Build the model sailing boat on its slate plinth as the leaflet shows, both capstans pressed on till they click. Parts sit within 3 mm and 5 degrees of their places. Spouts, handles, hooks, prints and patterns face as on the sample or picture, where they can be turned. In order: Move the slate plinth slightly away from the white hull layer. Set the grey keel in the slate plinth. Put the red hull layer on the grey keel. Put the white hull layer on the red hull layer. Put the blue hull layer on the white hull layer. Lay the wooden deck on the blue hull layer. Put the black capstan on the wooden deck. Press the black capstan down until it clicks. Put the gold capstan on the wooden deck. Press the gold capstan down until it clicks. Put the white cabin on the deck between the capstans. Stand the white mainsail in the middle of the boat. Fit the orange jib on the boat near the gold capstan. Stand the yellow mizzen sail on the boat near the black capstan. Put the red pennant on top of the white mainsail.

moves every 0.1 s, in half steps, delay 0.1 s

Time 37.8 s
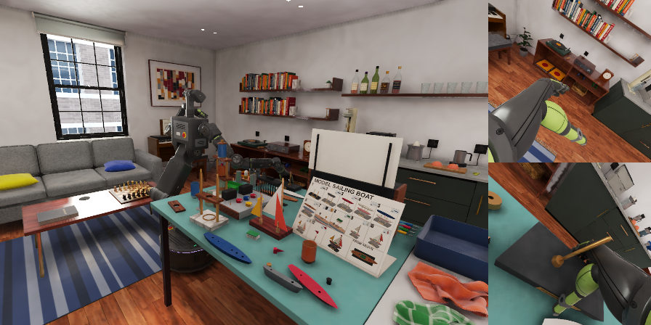C514 R583655689513599493570496571096t514479617i521601625m504597625r488598621l473594607e484603668 L399537876588547490494490401096t515512623i521394624m504394625r487393622l472396602e314580839

Rt501510505i500496501m500490500
Rt500514505r500498500
Rt500514504i500497501r500497500l499503499
Rt500498499i501510496m500511499r500507500l500506497
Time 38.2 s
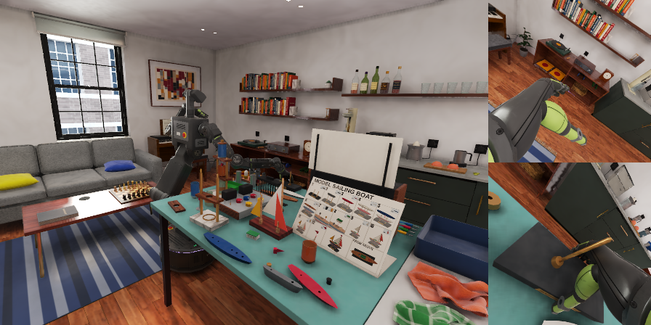C514 R584655689513599494570495571096t515481619i521600626m504595626r488595622l473593608e484603669 L399537876588547490494490401096t515512623i521394624m504394625r487393622l472396602e314580839

Ri502513496m500513499r500513497
R495496509i503513495m501513498r500513497l499506497
Ri502512495m500512498r500510497
Ri501512493m500507499r500504500
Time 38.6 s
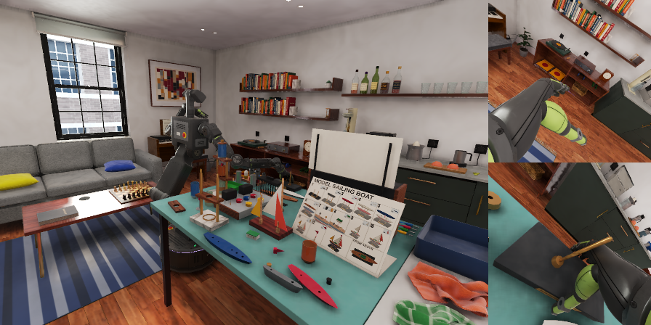C514 R584655689513599494570495571096t515478618i523612621m504607625r488607620l474597606e484603669 L399537876588547490494490401096t515512623i521394624m504394625r487393622l472396602e314580839

Ri500509495m500504500l499506497
Rm500502501r500501501
Rt501502501m500501501r500502500l499506497
hold
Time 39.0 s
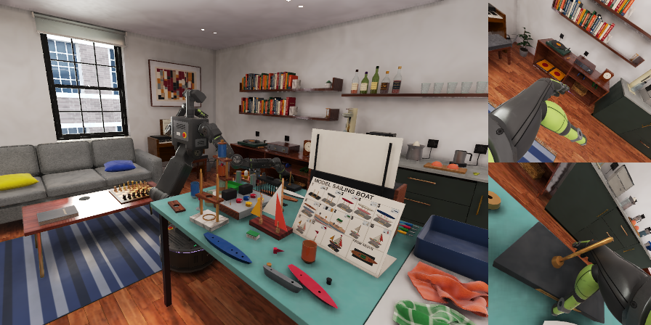C514 R584655690513599494570495571096t515478618i524623616m504614624r488611619l472602603e484603669 L399537876588547490494490401096t515512623i521394624m504394625r487393622l472396602e314580839

hold
hold
hold
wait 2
R493488507
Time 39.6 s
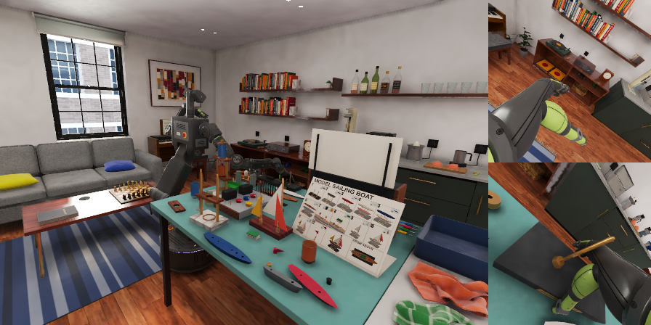C514 R584656690513599494570495571096t515479618i524624615m504615625r488613619l472604602e484604669 L399537877588547490494490401096t515512623i521394624m504394625r487393622l472396602e314580839

hold
hold
R495490505
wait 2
R493488505500496498500
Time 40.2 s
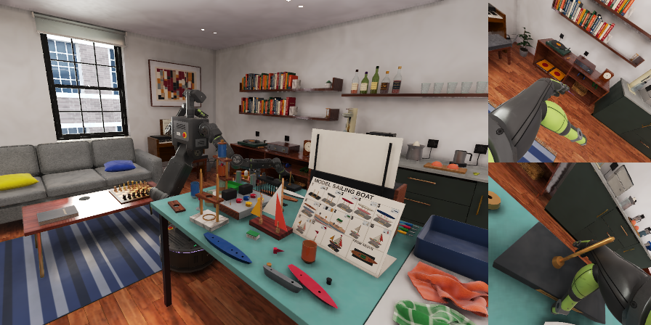C514 R584655690513599494570495571096t516479618i524624615m504615625r488613619l472604602e484604669 L399537877588547490494490401096t515512623i521394624m504394625r487393622l472396602e314580839

R493486505500494500500
R492484503500492500500
R490484504500490500500r499501500
R491482505500488500500
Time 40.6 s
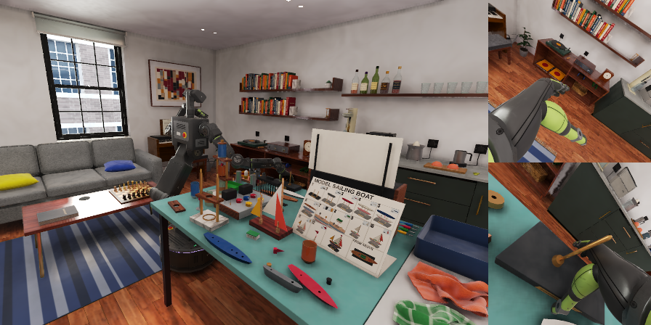C514 R583655689512599494567496574096t516479618i524624615m504615625r488613619l472604602e485603669 L399537877588547490494490401096t515512623i521394624m504394625r487393622l472396602e314580839

R491480507500488498500
R491480505499490496500
R493480507499492496500
R493480509500494498500
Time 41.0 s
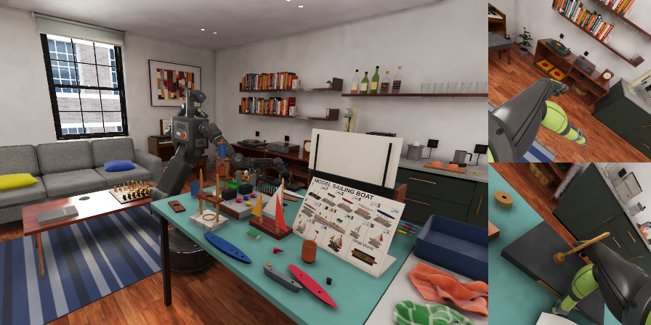C514 R582655688510599495563497578096t516479618i524624615m504615625r487614619l472604602e486601669 L399537877588547490494490401096t515512623i521394624m504394625r487393622l472396602e314580839

hold
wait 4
R496480513
hold
hold
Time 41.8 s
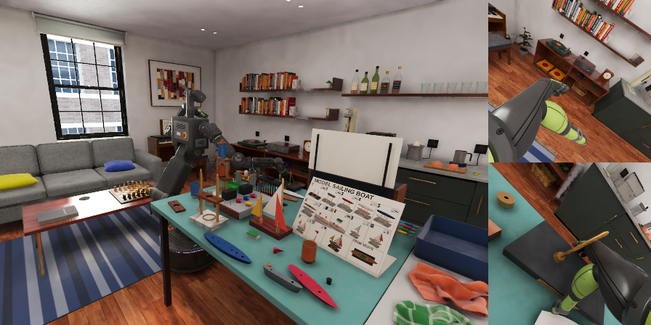C514 R582655688509599495562498579096t516479618i524624615m504615625r487614619l472604602e487601669 L399537877588547490494490401096t515512623i521394624m504394625r487393622l472396602e314580839

hold
Rt486502500m500490502r501491502
Rt483513503m499486503r500487504
Rm499486503r498487504
Rt495515504m498486502r495486503
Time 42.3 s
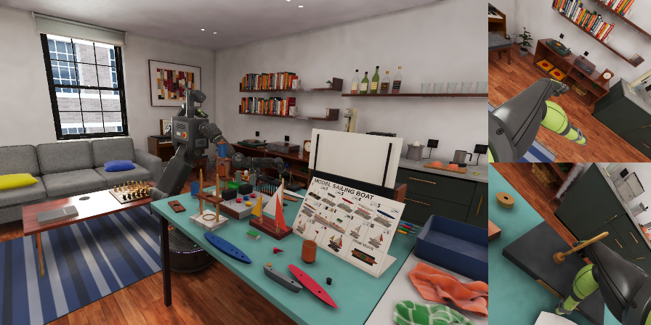C514 R582655688509599495562498578096t505482619i524624615m504607626r487607621l472604602e487601669 L399537877588547490494490401096t515512623i521394624m504394625r487393622l472396602e314580839

Rt501523505m498487501r496486502
R496480513499496494500t501525506m498486501r497486501
Rt502525506m498486501r496486501
R498482510t504525506r496486501
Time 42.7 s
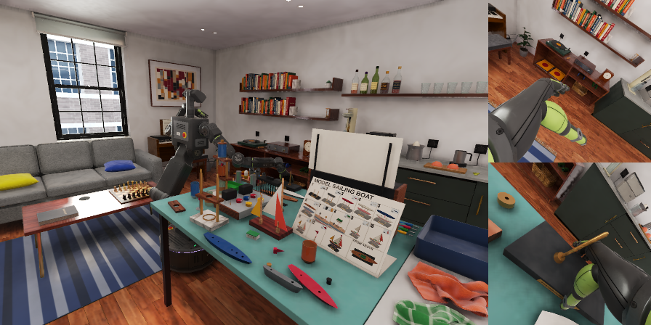C514 R582655688509599495562498579096t500488621i524624615m502601628r483599623l471604602e487601669 L399537877588547490494490401096t515512623i521394624m504394625r487393622l472396602e314580839

Rt504526506m499486500r496486501l501502499
Rt503527506
Rr499486501
R498484510
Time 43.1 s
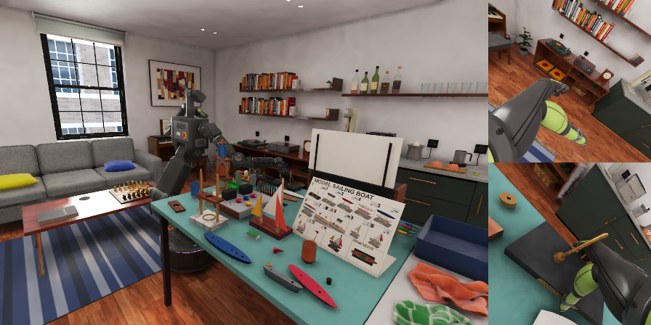C514 R582654688509599494560499580096t502487621i524624615m500601628r480598623l469605602e487600669 L399537876588547490494490401096t515512623i521394624m504394625r487393622l472396602e314580839

hold
R496480511
R495476509501500496500
R495472509501498496500
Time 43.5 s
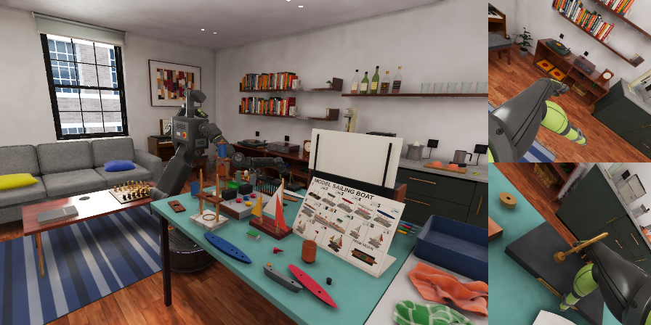C514 R582654688509599494560499580096t502488621i524624615m499601628r479598623l468605602e487600669 L399537876588547490494490401096t515512623i521394624m504394625r487393622l472396602e314580839

R495468509
R493464507
R491460505499498496500
R493458507
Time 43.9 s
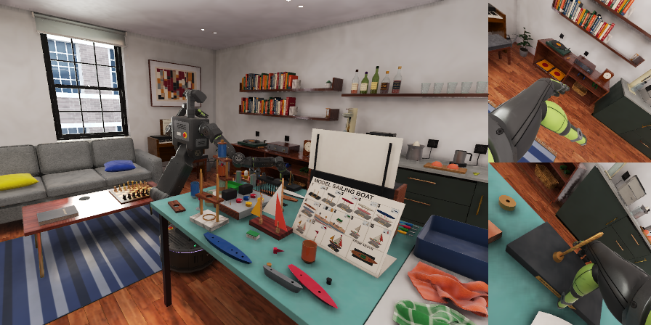C514 R582653689509600495560499580096t506490623i524624615m499602628r479598623l468605602e487600668 L399537877588547490494490401096t515512623i521394624m504394625r487393622l472396602e313580839

R493460507
R491466505499500496500
Rt500514502
R494490511499496496500m500493500
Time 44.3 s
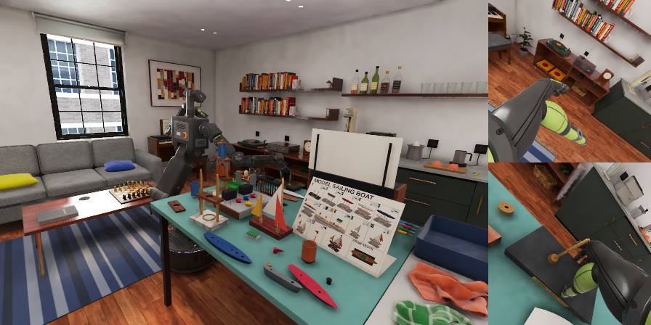C514 R582648688508600495560499580084t504510626i524624615m499593628r480586624l469605602e488598667 L399537877588547490494490401096t515512623i521394624m504394625r487393622l472396602e313580839

hold
hold
Rt500501500m500496500
Rm500494500
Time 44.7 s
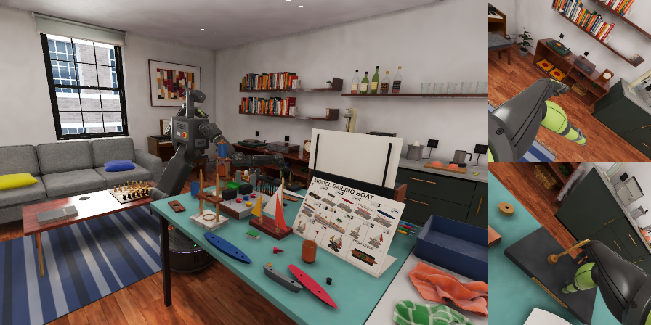C514 R582648688509599495560499580076t505515627i524624615m499587628r480585624l469605602e488598667 L399537877588547490494490401096t515512623i521394624m504394625r487393622l472396602e314580839

Rm500492499
Rm500492499 Li501500500r500508501l500501501
Rt500501500m500493499 Li502500500m501500500r500538496l502520507
Rt503507500m500495499 Lm502500500r502563471l505552499
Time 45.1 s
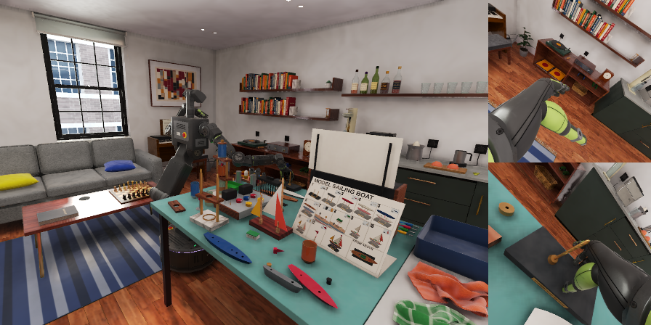C514 R582648688509599495560499580072t505515627i524624615m499580627r480585624l469605602e488599667 L399537877588547490494490401096t515512623i521394624m504394625r487395622l472396602e314580839

Rt505512500 Li502500500r502555450l507563472
Rt506515500 Lr502529451l505543452
Rt506516500 Lr501506471
Rt506516499
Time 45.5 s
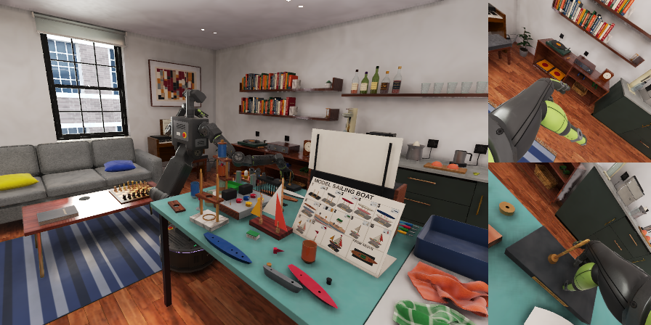C514 R582648688509599494560499580063t506522627i524624615m499575626r480585624l469605602e488598667 L399537876588547490494490401096t515512623i524395624m506394625r489460577l479461580e314580839

Rt506515498 Lr501499497
Rt505515498 Ll501500498
Rt504512498 Lr500500499
hold
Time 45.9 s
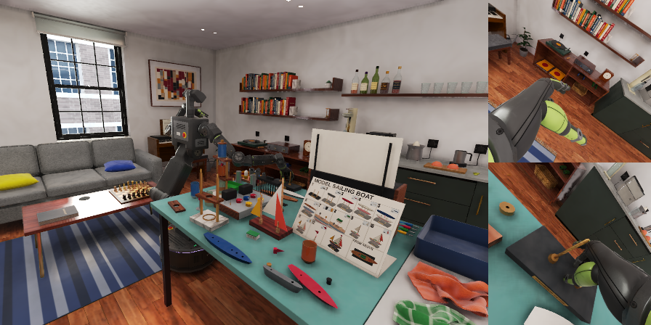C514 R582648688509599494560499580048t511537626i524624615m499575626r480585624l469605602e488598667 L399537876588547490494490401096t515512623i524395624m506394625r490460567l478461561e314580839

Ll500500499
R493484509t502503499 L496504501500502500500
R493472509 L500506498500506500500
R495452509 L505506493502514500500
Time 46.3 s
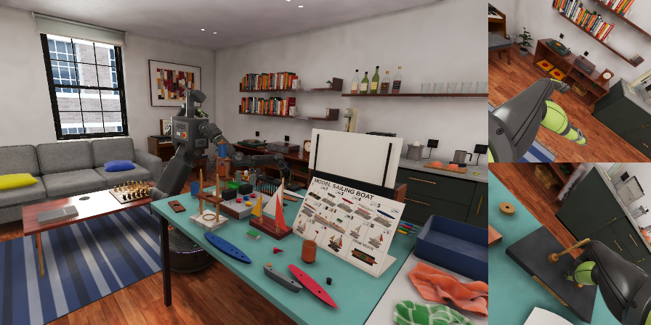C514 R582648688508600495560499580041t513544625i524624615m499575626r480585624l469605602e488598667 L399537876588547490494490401096t515512623i524395624m506394625r490460566l479461560e314580839

R495430507500498498500 L510506488504524501500
R493412505 L516506485504530501500
R493400505502500498500 L520506483504534501500
R489400508502500500500 L521506480504536501500
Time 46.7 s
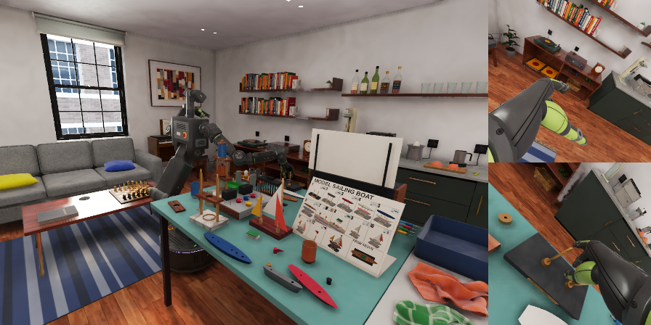C514 R582636688508600495560499580040t514545624i524624615m499575626r480585624l469605602e489595665 L402537873585548478479493403096t515512623i524395624m506394625r490460566l479461560e316580840

R486402514502498502500 L521506480504538501500
R475418534505498507500 L521506480507538503500
R459446563508496515500 L522506482507536503500
R450466583511496519500 L524506482504536501500
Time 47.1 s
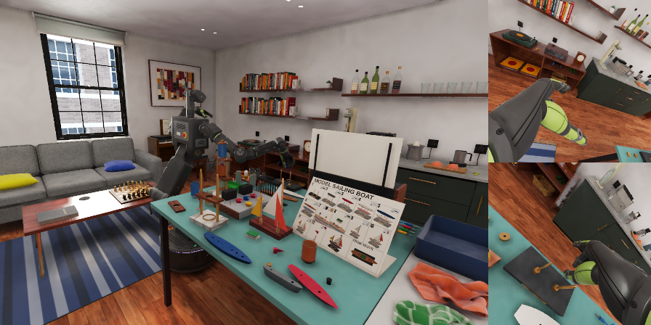C514 R581616691506600497560499580040t514545624i524624615m499575626r480585624l469605602e492589663 L408538868575551457453496412096t515512623i524395624m506394625r490460566l479461560e322579843

R447474589511496521500 L524506482504536501500
R445474590511496521500 L523506480507536503500
R447474587513496520500 L523506480507536503500
R449474587513496520500 L525506480504536501500
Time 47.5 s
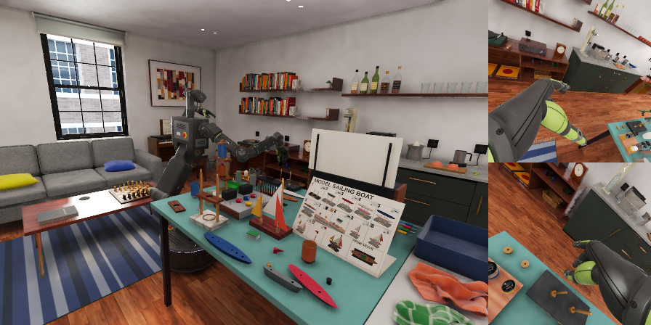C514 R570610710492600505557501582040t514545624i524624615m499575626r480585624l469605602e494590668 L413539863560555441431499428096t515512623i524395624m506394625r490460566l479461560e331578846

R449474587513496520500 L525504480504536501500
R449474587513496520500 L525504480505536503500
R447476587513496520500 L525506480507536503500
R447476587511496521500 L525506480506536501500
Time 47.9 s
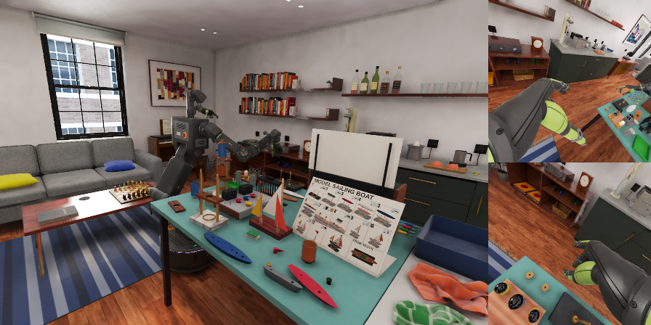C514 R560604729477596514554501584040t514545624i524624615m499575626r480585624l469605602e497592676 L419539857541558429414500450096t515512623i524395624m506394625r490460566l479461560e341574849

R447474587511496521500 L525506480504536501500e574470509
R447474589513496520500 L527506480505536503500e568462508
R449476587513496520500 L527506478507536503500e566458506
R447476587511496521500 L525504478506534501500e561460503
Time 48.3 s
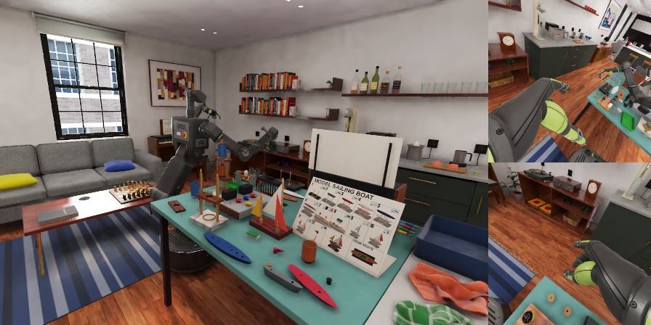C514 R549598749462590522552501586040t514545624i524624615m499575626r480585624l469605602e499594687 L424540852519562424403500475096t515512623i524395624m506394625r490460566l479461560e351569851

R447476587511496521500 L521504480504530501500e559460501
R447476589513496520500 L516504485504524501500e557464499
R449478587513496520500 L511504490502516502500e548470499
R449478587511496521500 L505504495500508502500e536476498
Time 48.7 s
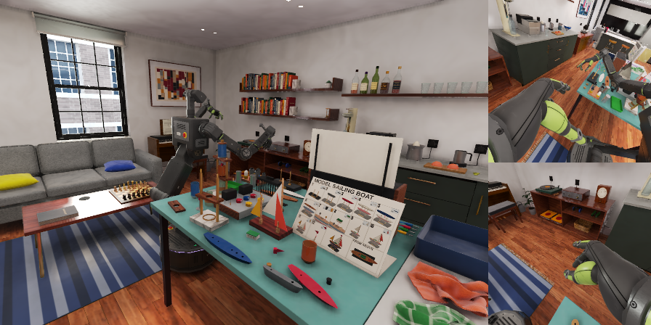C514 R538592768448581528548501587040t514545624i524624615m499575626r480585624l469605602e499596700 L429540848501565424400499498096t515512623i524395624m506394625r490460566l479461560e358563851

R449476587511496519500 L500502500500504500500e532488495
R450478585511496519500 L496502503
R453482576511496517500
R463484560508498513500
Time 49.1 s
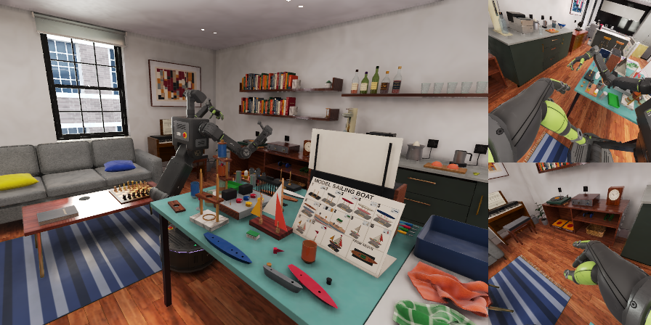C514 R527586788436569532545500589040t514545624i524624615m499575626r480585624l469605602e497597714 L430541847497565424400498503096t515512623i524395624m506394625r490460566l479461560e359561851

R474490540505500509500
R485494521503500506500
hold
R494500501
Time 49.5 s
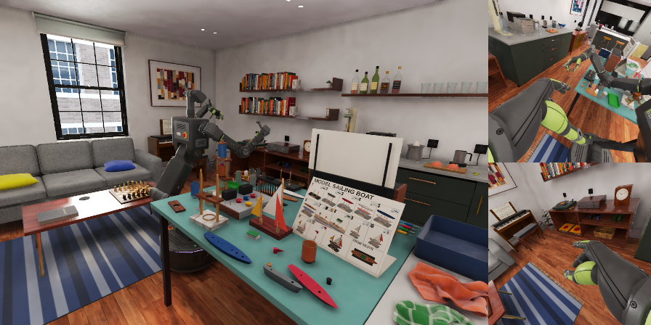C514 R521583797430562535544500590040t514545624i524624615m499575626r480585624l469605602e495597721 L430541847497565424400498503096t515512623i524395624m506394625r490460566l479461560e359561852

R496502501
R496502501
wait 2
L494506503
hold
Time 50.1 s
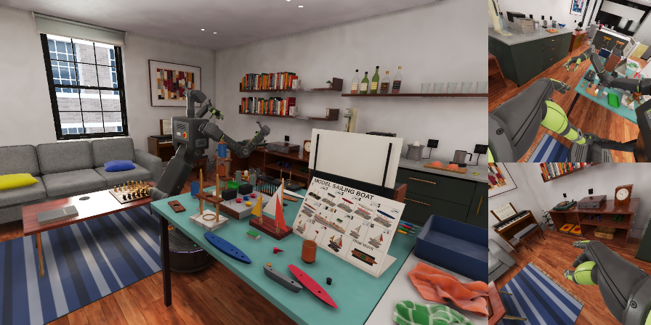C514 R521583798430562535544499590040t514545624i524624615m499575626r480585624l469605602e495597721 L430541847497565424400498502096t515512623i524395624m506394625r490460566l479461560e359561851

hold
L496502503
hold
hold
B497500500
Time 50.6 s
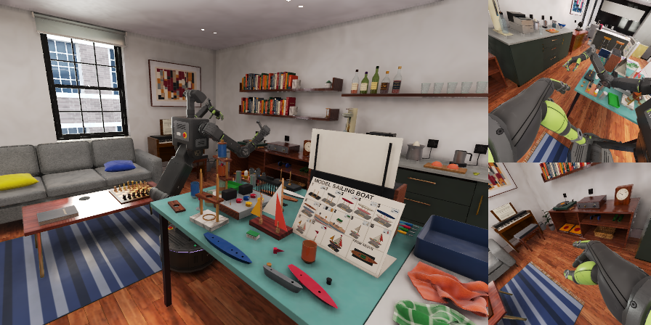C514 R521583797430562535544499590040t514545624i524624615m499575626r480585624l469605602e495597721 L429541847497565424400498502096t515512623i524395624m506394625r490460566l479461560e358561852

B492501500
B485502500
B478503500
B471503500
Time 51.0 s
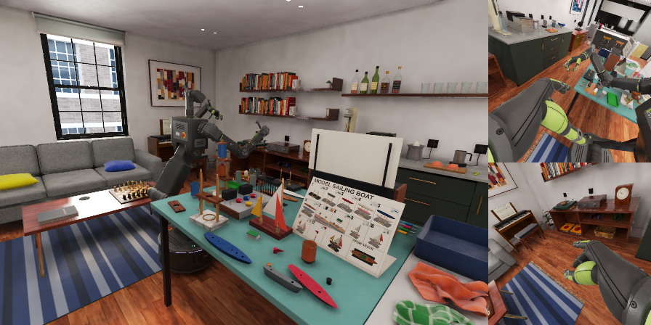C514 R518584795430562535544500590040t514545624i524624615m499575626r480585624l469605602e492597719 L427541845497565424400498503096t515512623i524395624m506394625r490460566l479461560e356561849

B466504500
B460505499
B455506499
B449507500
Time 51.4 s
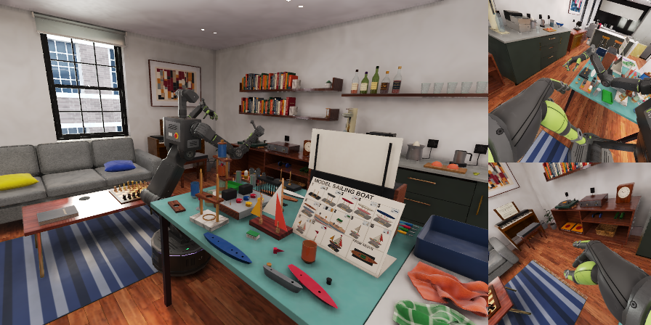C514 R506583784430562535544499590040t514545624i524624615m499575626r480585624l469605602e482597709 L414541834497565424400498503096t515512623i524395624m506394625r490460566l479461560e345561840

B444507500
B441507499
B437508499
B434508500
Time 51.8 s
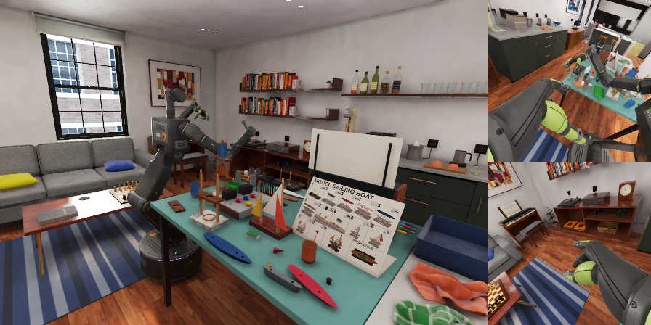C514 R487583767430562535544499590040t514545624i524624615m499575626r480585624l469605602e464597693 L396541817497565424400498503096t515512623i524395624m506394625r490460566l479461560e327561824

B431508500
B430509500
B429509499
B428509499
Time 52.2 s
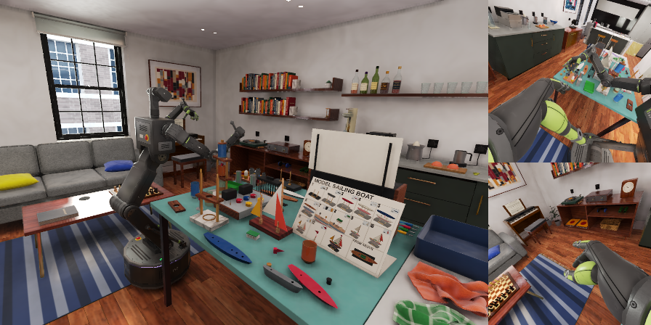C514 R464583747430562535544499590040t514545624i524624615m499575626r480585624l469605602e441597673 L373541797497565424400498503096t515512623i524395624m506394625r490460566l479461560e305561804

B429509499
B429509500
B430509500
B432509500
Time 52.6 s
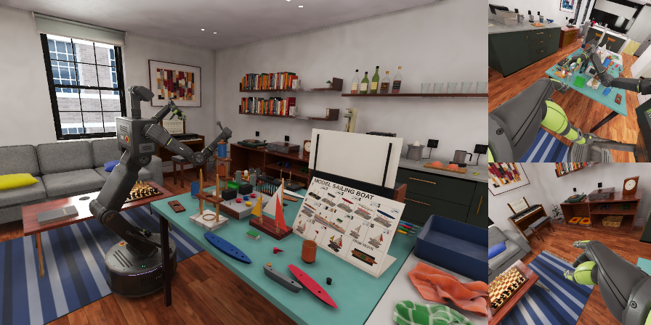C514 R441583726430562535545499590040t514545624i524624615m499575626r480585624l469605602e417597652 L349541776497565424400498503096t515512623i524395624m506394625r490460566l479461560e282561783

B436508499
B439507499
B443507500
B447507500
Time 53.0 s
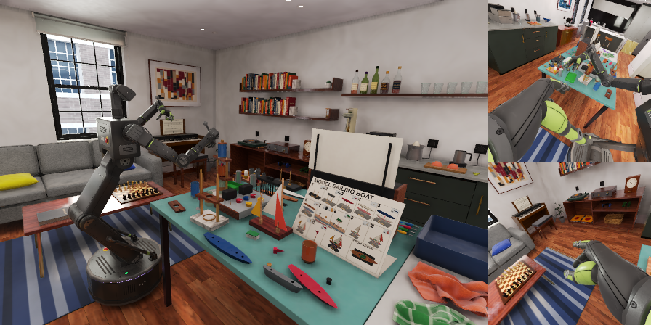C514 R420583707430562535545499589040t514545624i524624615m499575626r480585624l469605602e396597633 L328541757497565424400499503096t515512623i524395624m506394625r490460566l479461560e260561765

B451506500
B457505499
B463505500
B469504500
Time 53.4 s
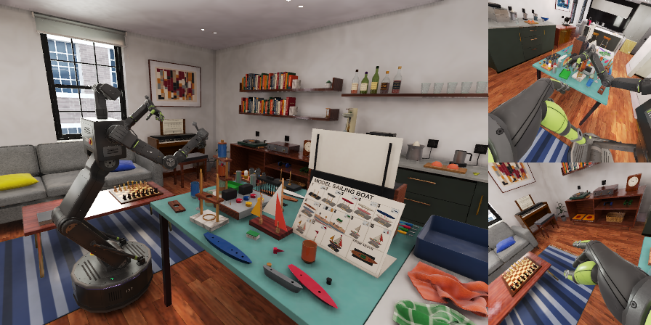C514 R404583693430562536545499589040t514545624i524624615m499575626r480585624l469605602e379597619 L313541744497565424400499503096t515512623i524395624m506394625r490460566l479461560e244561750

B475503500
B482502500
B489502500
B495500499
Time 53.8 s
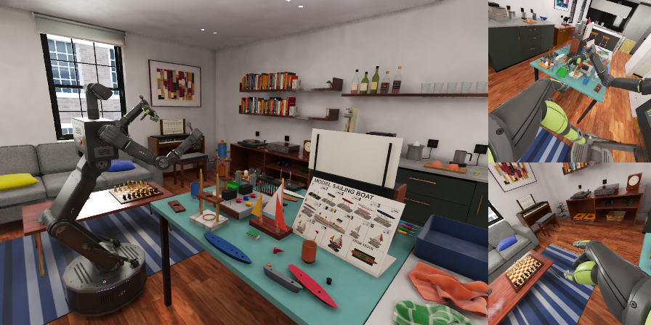C514 R397583687430562535545499589040t514545624i524624615m499575626r480585624l469605602e371597611 L305541737497565424400499503096t515512623i524395624m506394625r490460566l479461560e236561743

B497498495
B493494486
B487489473
B480483462
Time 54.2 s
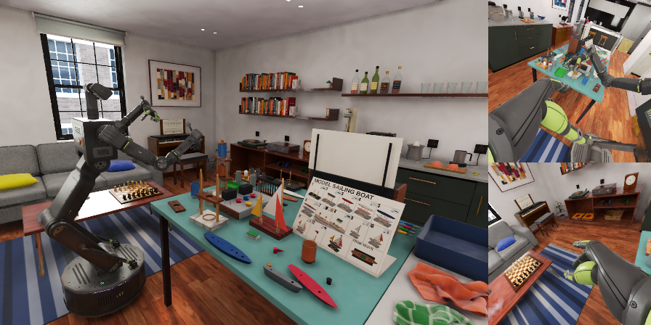C514 R399584682431562537547500588040t514545624i524624615m499575626r480585624l469605602e370597607 L309542735494565424400498506096t515512623i524395624m506394625r490460566l479461560e237561741

B475479453
B470476444
B466473436
B463471430
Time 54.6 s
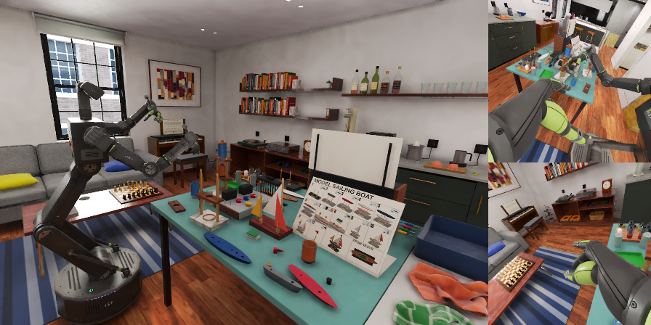C514 R405583643438562548560499580040t514545624i524624615m499575626r480585624l469605602e366597578 L324541709483565426402498521096t515512623i524395624m506394625r490460566l479461560e252561729

B460470425
B459469422
B459468423
B458468422
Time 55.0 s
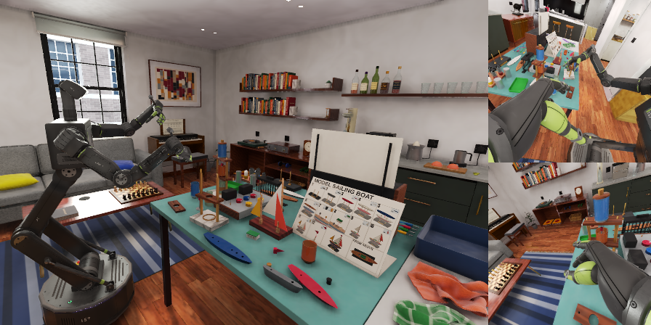C514 R404583588450562560577499564040t514545624i524624615m499575626r480585624l469605602e351597534 L340541671467565432410498543096t515512623i524395624m506394625r490460566l479461560e274561707

B460470425
B463471429
B466473436
B470477444
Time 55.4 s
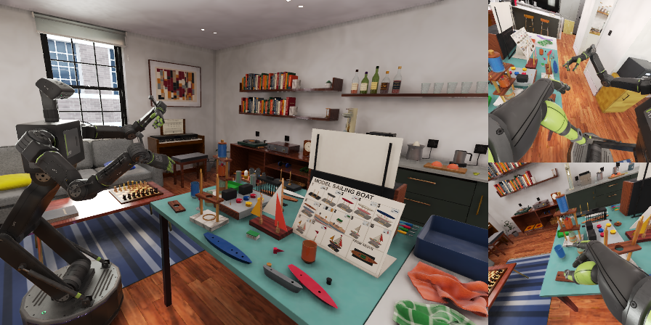C514 R392584537465563569589500545040t514545624i524624615m499575626r480585624l469605602e327597493 L349542632452564441421498562096t515512623i524395624m506394625r490460566l479461560e291561679

B474480451
B479482460
B485486471
R502502512 B491492482
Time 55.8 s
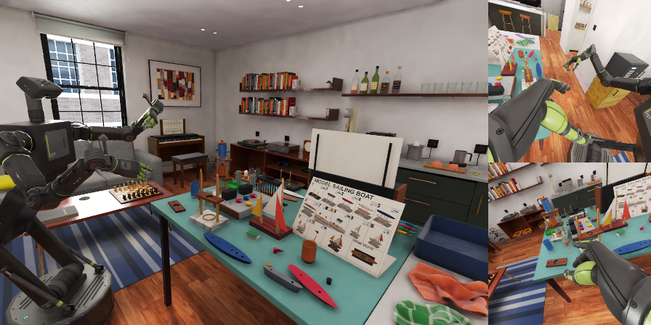C514 R376583503475562574595499532040t514545624i524624615m499575626r480585624l469605602e304598468 L346540603445566449431498572096t515512623i524395624m506394625r490460566l479461560e298561659

hold
hold
hold
hold
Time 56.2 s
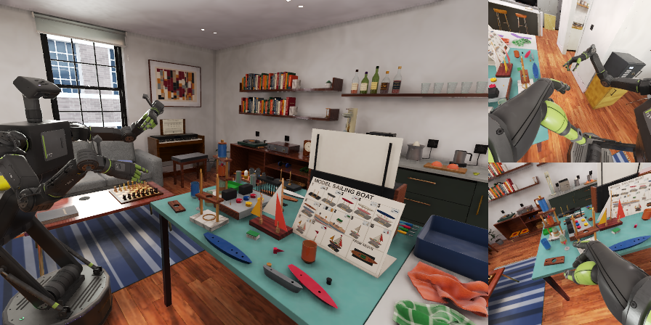C514 R375584501476562574595500531040t514545624i524624615m499575626r480585624l469605602e300598464 L347541602443565449432498573096t515512623i524395624m506394625r490460566l479461560e300561655

hold
hold
hold
hold
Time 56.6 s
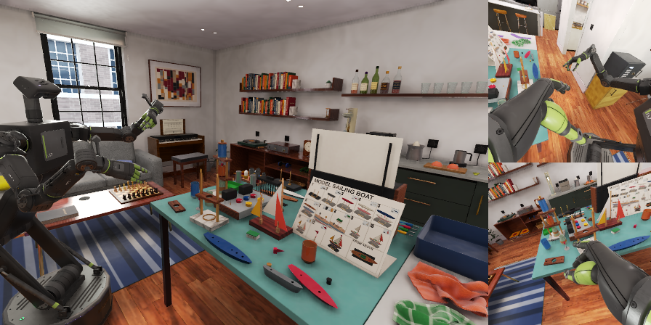C514 R374583500476562575595499531040t514545624i524624615m499575626r480585624l469605602e299598464 L346541600444565450432498574096t515512623i524395624m506394625r490460566l479461560e300561655

hold
hold
R494500501 L494502501
B502499500
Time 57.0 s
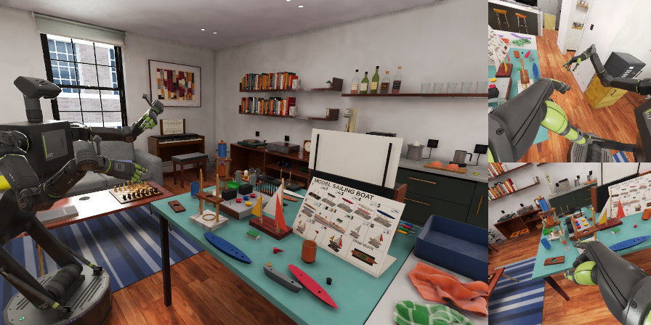C514 R375584500476562574595500531040t514545624i524624615m499575626r480585624l469605602e299598464 L347541601443565449432498573096t515512623i524395624m506394625r490460566l479461560e300561655

R494500503 L494502501500500500500 B505497500
B509494500
B513492500
B517490500
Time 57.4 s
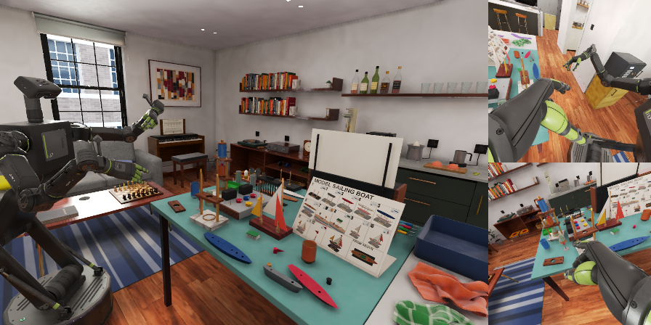C514 R377583499476562574595499531040t514545624i524624615m499575626r480585624l469605602e301598462 L349541599444565450432498573096t515512623i524395624m506394625r490460566l479461560e302561653

B520488501
B523486501
B525484501
B528482500
